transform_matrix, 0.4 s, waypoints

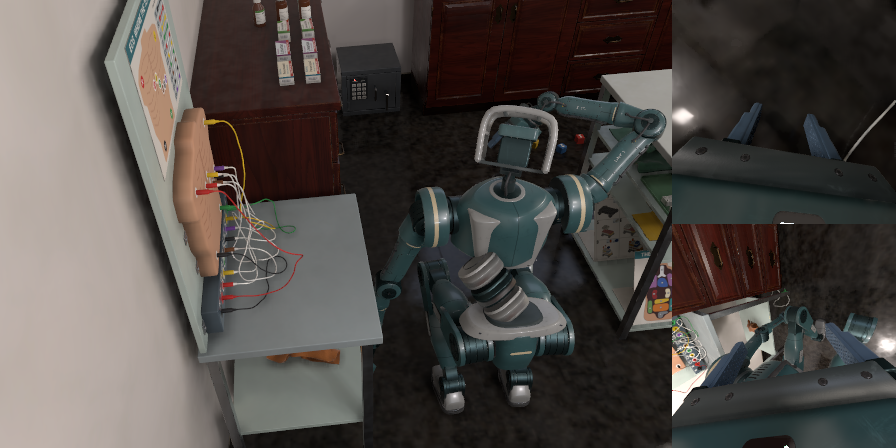R 324 -87 807, -5 60 -80, 17 -79 -59, 110. L -11 483 25, -33 43 -84, 80 60 -1, 60. Base. Camera -1286 568 2028, 73 -4 -68, -9 -100 -4
right matrix: 0.985 0.168 -0.050 0.324 0.164 -0.786 0.596 -0.087 0.061 -0.595 -0.802 0.807; gripper: 0.110
left matrix: -0.493 0.803 -0.335 -0.011 0.676 0.596 0.433 0.483 0.547 -0.012 -0.837 0.025; gripper: 0.060
base: 0.000 0.000 0.000

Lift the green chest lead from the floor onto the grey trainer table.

left matrix: -0.144 0.986 -0.085 0.040 0.810 0.167 0.563 0.518 0.569 0.012 -0.822 0.030
